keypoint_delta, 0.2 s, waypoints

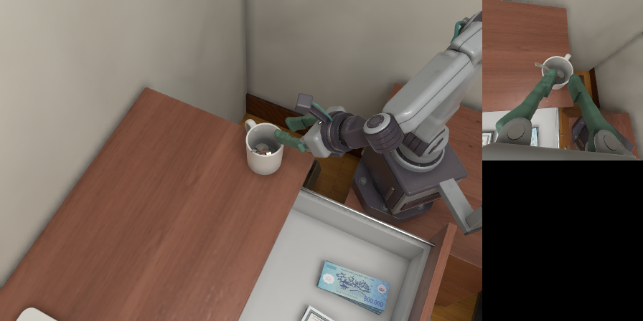R 70 743 445, -59 68 44, 63 5 77, 20. Camera 1768, -2 89 46, 100 3 0

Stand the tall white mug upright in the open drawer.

R518516504498507479489504485
